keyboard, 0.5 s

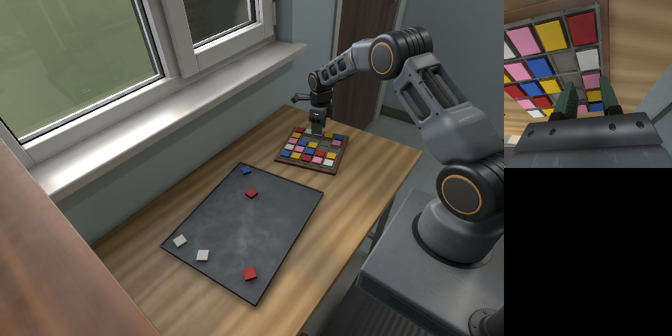R 190 633 900, 0 100 0, 42 0 91, 37. Base. Camera 689, -6 67 74, 100 9 0

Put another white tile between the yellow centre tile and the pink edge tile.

> a63 r19 s80 q4
